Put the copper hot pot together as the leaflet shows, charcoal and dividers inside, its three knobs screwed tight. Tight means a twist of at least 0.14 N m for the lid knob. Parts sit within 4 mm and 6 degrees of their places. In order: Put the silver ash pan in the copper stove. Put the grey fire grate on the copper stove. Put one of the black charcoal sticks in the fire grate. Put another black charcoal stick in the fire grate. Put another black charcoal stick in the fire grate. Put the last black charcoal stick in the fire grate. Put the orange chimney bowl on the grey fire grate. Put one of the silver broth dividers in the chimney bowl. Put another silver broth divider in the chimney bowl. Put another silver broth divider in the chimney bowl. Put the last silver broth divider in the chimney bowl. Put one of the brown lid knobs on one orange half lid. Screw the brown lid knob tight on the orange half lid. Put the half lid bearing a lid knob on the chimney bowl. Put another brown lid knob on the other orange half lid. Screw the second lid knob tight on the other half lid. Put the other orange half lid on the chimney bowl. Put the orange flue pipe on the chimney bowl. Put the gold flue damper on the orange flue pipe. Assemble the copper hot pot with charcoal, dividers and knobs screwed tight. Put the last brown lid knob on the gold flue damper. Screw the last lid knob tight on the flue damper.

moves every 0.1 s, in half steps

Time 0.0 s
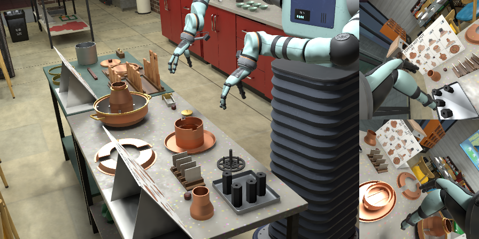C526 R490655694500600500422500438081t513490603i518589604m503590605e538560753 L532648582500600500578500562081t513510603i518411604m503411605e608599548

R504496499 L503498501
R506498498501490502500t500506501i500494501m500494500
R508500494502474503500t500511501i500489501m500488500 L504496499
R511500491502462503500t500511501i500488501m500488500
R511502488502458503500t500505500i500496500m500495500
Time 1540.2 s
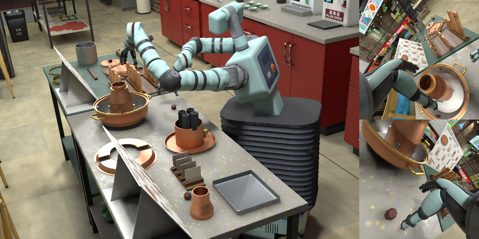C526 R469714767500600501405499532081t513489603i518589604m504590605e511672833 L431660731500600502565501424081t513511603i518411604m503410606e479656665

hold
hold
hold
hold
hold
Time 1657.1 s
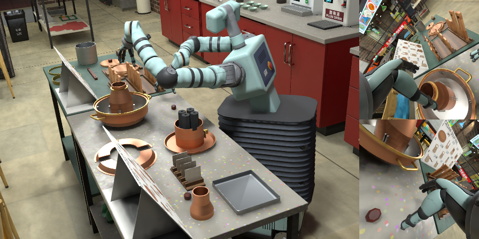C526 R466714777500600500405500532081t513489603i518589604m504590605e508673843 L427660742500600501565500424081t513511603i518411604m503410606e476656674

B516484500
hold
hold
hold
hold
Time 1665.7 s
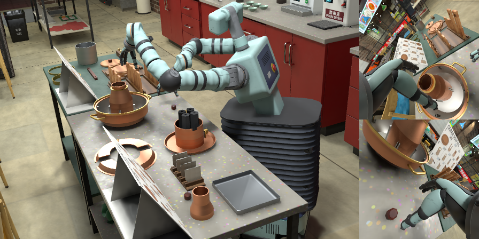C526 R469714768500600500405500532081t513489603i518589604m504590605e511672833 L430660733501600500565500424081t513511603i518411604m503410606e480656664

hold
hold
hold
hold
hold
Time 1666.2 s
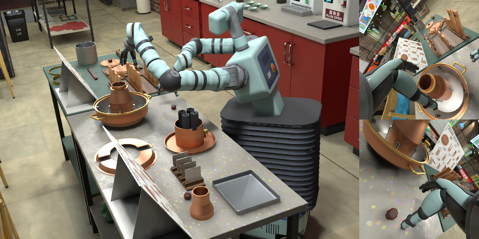C526 R469714768500600500405500532081t513489603i518589604m504590605e511672833 L430660733501600501565500424081t513511603i518411604m503410606e480656664

B504495500
B512485499
B520476498
B522473498
B517479498
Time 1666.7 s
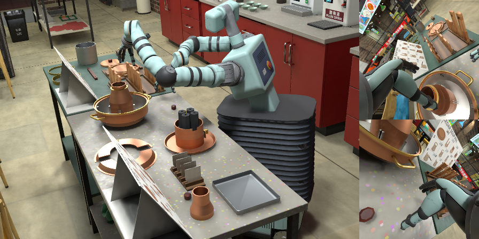C526 R465715783500600499405501532081t513489603i518589604m504590605e508673845 L425661748501600500564499423081t513511603i518411604m503410606e475656677

B508490499
hold
hold
hold
hold
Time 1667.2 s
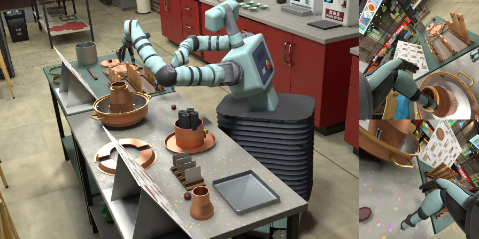C526 R465714782500600500405500532081t513489603i518589604m504590605e508672847 L426660747500600501564500423081t513511603i518411604m503410606e475656679

hold
hold
hold
hold
hold
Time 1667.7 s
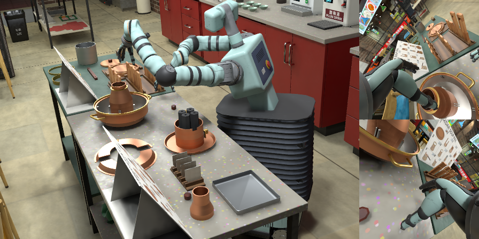C526 R465714783500600500405500532081t513489603i518589604m504590605e508672847 L426660748500600501564500423081t513511603i518411604m503410606e475656679

hold
hold
hold
hold
hold
hold
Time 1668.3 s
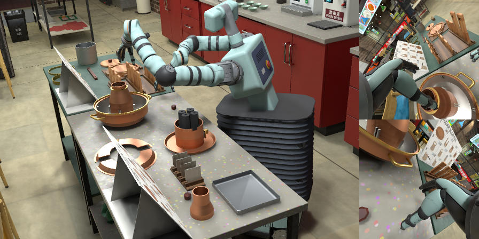C526 R465714783500600500405500532081t513489603i518589604m504590605e508672847 L426660748501600501564500423081t513511603i518411604m503410606e475656679

hold
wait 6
B499501500
B492507501
B482517501
B476523502
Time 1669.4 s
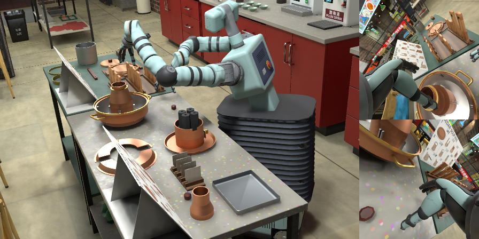C526 R466715781500600499405501532081t513489603i518589604m504590605e510672842 L426661746501600500564499424081t513511603i518411604m503410606e477656674

B477522502
B486514501
hold
hold
hold
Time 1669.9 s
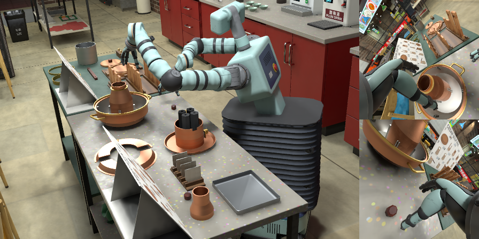C526 R470715770500600500405500532081t513489603i518589604m504590605e513673835 L431661735501600500565500424081t513511603i518411604m503410606e480656666

hold
hold
hold
hold
hold
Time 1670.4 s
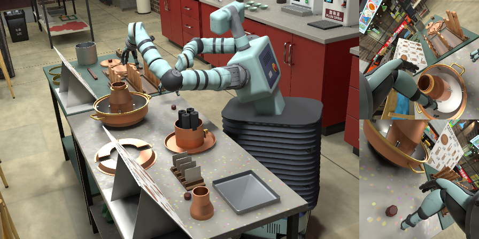C526 R471714769500600500405500532081t513489603i518589604m504590605e513672834 L432660733500600501565500424081t513511603i518411604m503410606e481656665

hold
hold
hold
hold
B501499500
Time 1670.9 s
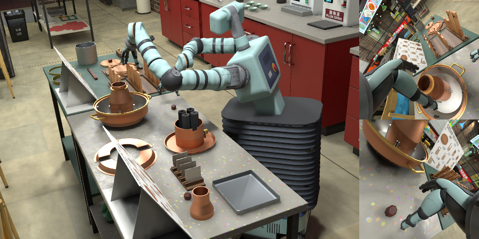C526 R470714769500600500405500532081t513489603i518589604m504590605e513672834 L431660734500600501565500424081t513511603i518411604m503410606e481656665

B508493500
B518483499
B525477499
B524478499
B516485499
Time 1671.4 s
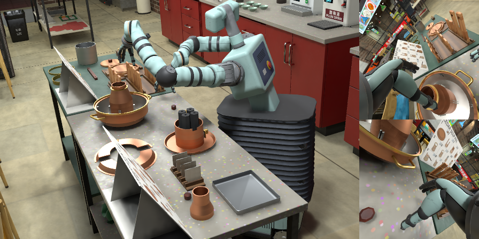C526 R464715783500600499405501532081t513489603i518589604m504590605e508673846 L425661748501600500564499424081t513511603i518411604m503410606e475656678

hold
hold
hold
hold
hold
